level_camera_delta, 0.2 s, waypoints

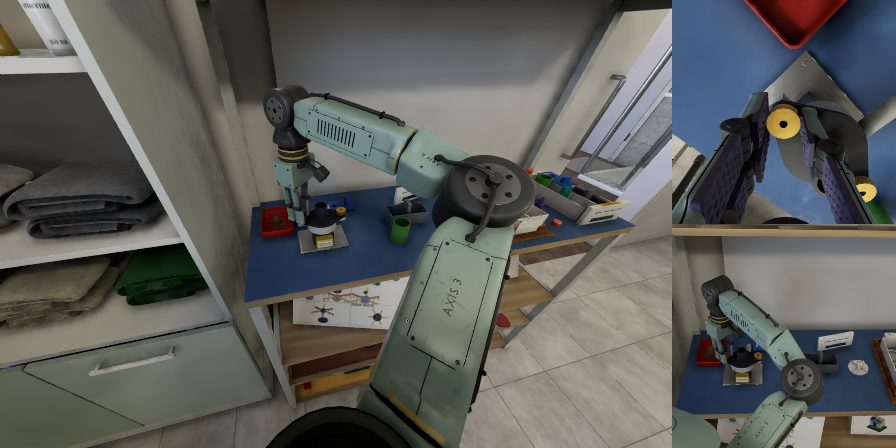R -91 348 480, 0 100 0, 52 0 85, 24. Camera 452, 0 63 78, 100 0 0

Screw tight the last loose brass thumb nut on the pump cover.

R500499499500609500495
